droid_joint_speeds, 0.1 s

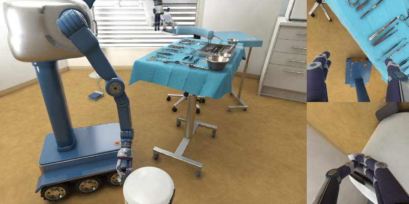R joints 33 3 30 -70 -53 46, 213 -437 324, -28 -77 -57, 84 10 -54, 0, tips 0 -6 146, 12 4 147, -12 3 147. L joints 141 5 73 7 -63 87, 643 222 962, 8 -17 -98, 5 -98 18, 126, tips 0 75 145, 12 -74 147, -12 -74 147. Torso joints 603. Camera 154 -1164 1186, 26 83 -49, 95 -30 0

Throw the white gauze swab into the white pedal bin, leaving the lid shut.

[0.44, 0.04, 0.88, -0.48, 0.15, 0.61, 1.00, 0.000, 0.000, 0.000, 0.000, 0.000, 0.000, 0.000, 0.000, 0.000, -0.01, 0.01, -0.01, 0.00, 0.00, 0.00, 0.00, 0.000, 0.000, 0.000, 0.000, 0.000, 0.000, 0.000, 0.000, 0.000, 0.000]
